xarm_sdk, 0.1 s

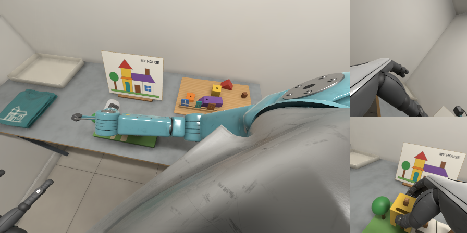R 535 -4 142, 41 37 -83, 67 -75 0, 44, tips 15 15 124, 21 75 125, 4 75 125. L 367 231 277, 69 -73 -1, -71 -66 -25, 96, tips 15 12 123, 21 -106 124, 4 -106 125. Base. Head -38 58. Camera 99 -43 642, 42 -33 -85, -62 -79 0
right.set_servo_cartesian([535.4, -4.1, 141.5, 179.8, -33.5, 41.9])
right.set_gripper_position(393)
right.move_thumb(15.4, 15.3, 124.4)
right.move_index(21.0, 74.5, 125.2)
right.move_middle(4.3, 74.8, 125.5)
left.set_servo_cartesian([366.6, 231.4, 277.0, -91.6, -75.4, -135.2])
left.set_gripper_position(850)
left.move_thumb(15.1, 11.9, 123.1)
left.move_index(21.2, -105.6, 124.3)
left.move_middle(4.1, -106.1, 125.3)
base.move(0.0, 0.0, 0.0)
head.move(-38.1, 58.1)

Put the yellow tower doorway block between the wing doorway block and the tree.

right.set_servo_cartesian([535.3, -4.1, 107.5, 179.8, -33.6, 41.9])
right.set_gripper_position(262)
right.move_thumb(17.1, 39.9, 119.4)
right.move_index(20.9, 59.8, 122.1)
right.move_middle(4.6, 65.1, 123.1)
left.set_servo_cartesian([366.5, 231.5, 277.0, -91.6, -75.4, -135.2])
base.move(0.1, 0.1, 0.0)
